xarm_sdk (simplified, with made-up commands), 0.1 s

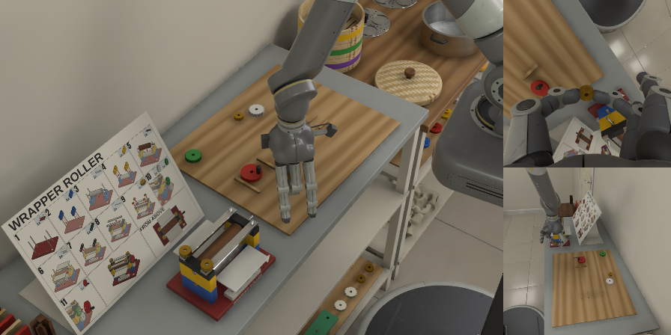R 460 183 133, 0 0 -100, -62 78 0, 18, tips 0 -23 157, 30 95 176, 0 18 160, -30 103 174. Base. Camera -48 1265 1397, 34 -61 -71, -88 -47 -2
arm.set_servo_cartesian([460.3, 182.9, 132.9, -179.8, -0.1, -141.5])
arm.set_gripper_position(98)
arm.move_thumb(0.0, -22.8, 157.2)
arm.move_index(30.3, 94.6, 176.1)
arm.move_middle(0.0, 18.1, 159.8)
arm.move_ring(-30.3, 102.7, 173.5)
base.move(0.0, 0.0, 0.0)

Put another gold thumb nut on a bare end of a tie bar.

arm.set_servo_cartesian([481.6, 230.7, 144.3, -180.0, 0.0, -129.3])
arm.set_gripper_position(17)
arm.move_thumb(0.0, -15.7, 154.3)
arm.move_index(30.3, 94.5, 176.1)
arm.move_middle(0.0, 6.7, 154.5)
arm.move_ring(-30.3, 107.3, 169.8)
